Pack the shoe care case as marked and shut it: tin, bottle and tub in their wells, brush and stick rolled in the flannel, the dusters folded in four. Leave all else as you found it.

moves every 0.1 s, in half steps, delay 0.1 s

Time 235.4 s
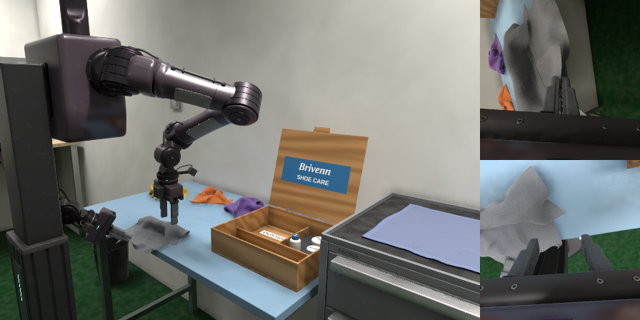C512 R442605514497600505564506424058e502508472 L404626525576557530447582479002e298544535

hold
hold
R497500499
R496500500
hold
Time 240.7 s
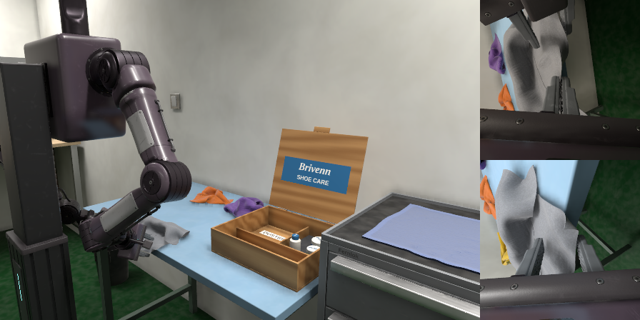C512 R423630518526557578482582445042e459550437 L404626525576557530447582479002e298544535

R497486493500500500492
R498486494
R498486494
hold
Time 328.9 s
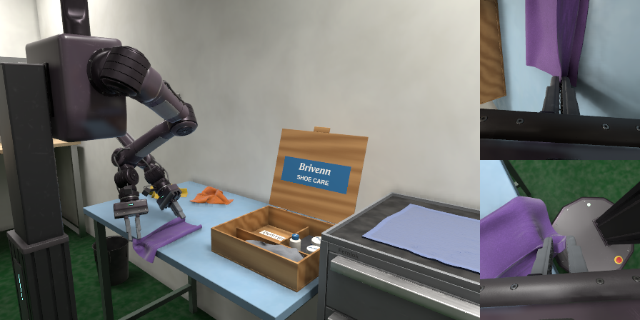C512 R410625519521587455409501459018e452523530 L444624564557569456445572542002e353522612

R493488505502498504503
R486476512504494509508
R487466512508490514500
R491458506512486519514
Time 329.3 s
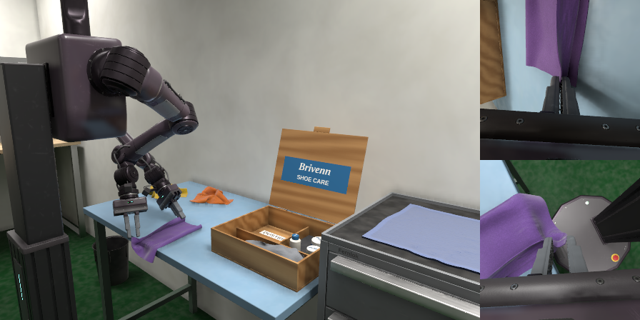C512 R408621521518588457410497456020e455520531 L444624564557569456445572542002e353522612

R505456496515484520500e557452496
R514458486516482519505e561440495
R520464479519480520500e564446483
R523470478519480520504
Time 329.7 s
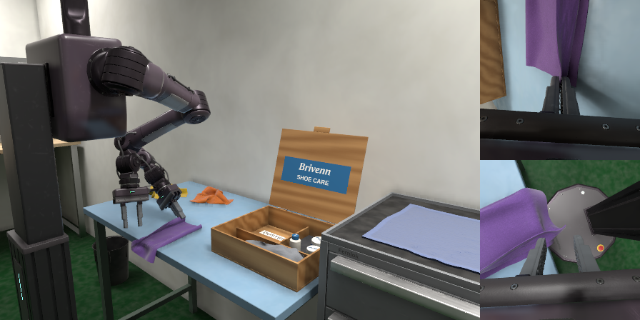C512 R409613521510594468416491446037e464512530 L444624564557569456445572542002e353522612

R523480478519480516500
R520492479520478511503
R518498480521476509500
R518498480524476505503
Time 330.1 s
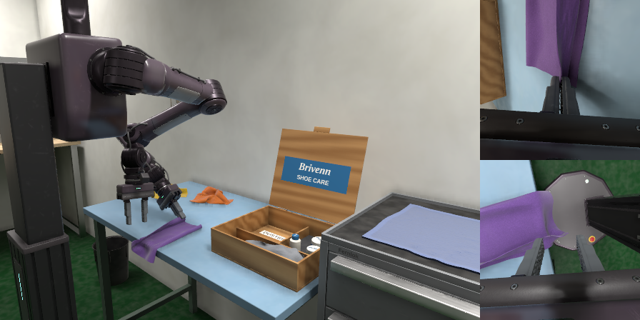C512 R415608516502599486430491430044e479504522 L444624564557569456445572542002e353522612

R515500479523478504500
R514500477523478504503e533502463
R514500477523476504500e545510445
R516502476523476504503e551512428
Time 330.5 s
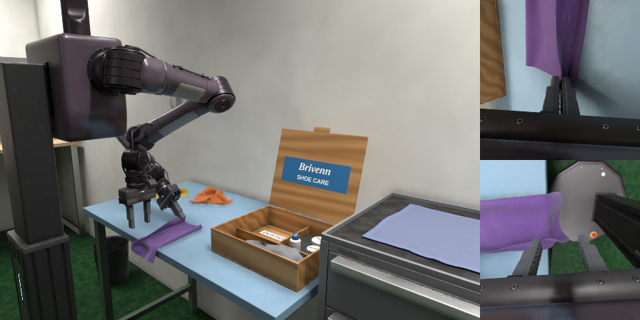C512 R418608512499600504444503417050e486505514 L444624564557569456445572542002e353522612

R515504474525476503500e555504417
R511502474523476504500e554494409
R508500482519482503500e553502381
R504500488514486503500e543522345
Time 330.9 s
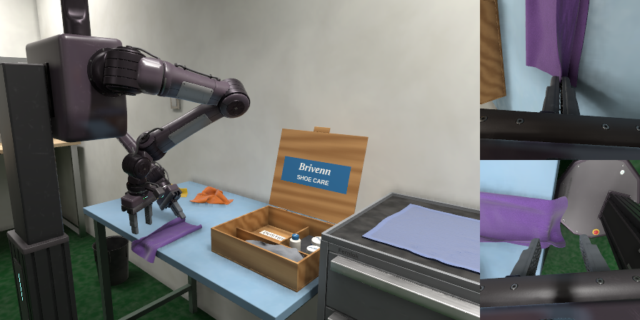C512 R422609507495598520458516411053e498506493 L444624564557569456445572542002e353522612

R504502488513488501503e528528329
R506502489512488502500e505520353
R507502491509490501500e495510387
R503500497506494500500e494504438
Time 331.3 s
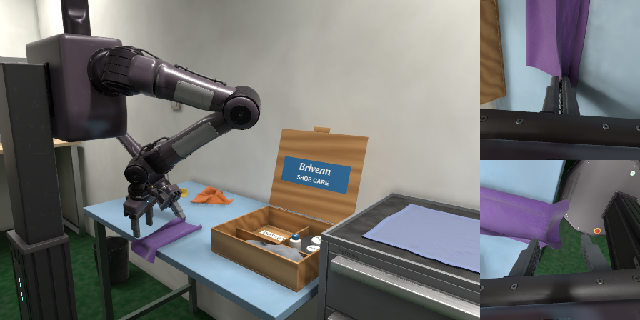C512 R423609504492596528466523409056e501511461 L444624563557570457445572542002e353522612

hold
hold
R498500501
hold
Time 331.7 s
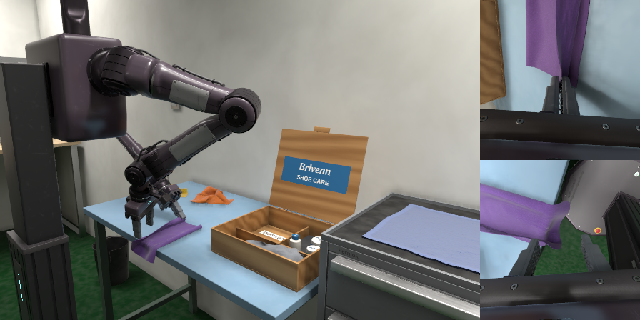C512 R424609504492595529467525409056e500511459 L444624564557569456445572542002e353522612

hold
R497500499
R496500500
hold
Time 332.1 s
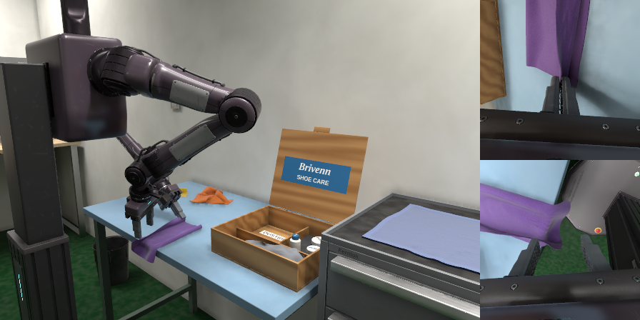C512 R424609504492595529467525409056e500511459 L444624563557569457445572542002e353522612

hold
hold
R491510495505498502503e491512473
R489520489512498504508e483522448
